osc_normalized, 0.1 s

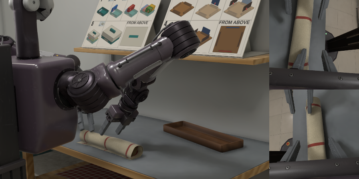R 384 -43 70, -1 62 -79, 96 -21 -17, 70. L 377 68 71, -36 -47 -80, -93 21 30, 37. Base. Camera -882 -1075 521, 80 58 -18, 58 -81 -4

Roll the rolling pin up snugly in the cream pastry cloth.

[0.000, 0.000, -0.025, 0.000, 0.000, 0.000, -0.27, 0.000, 0.000, 0.000, 0.000, 0.000, 0.000, 0.31, 0.000, 0.000, 0.000]
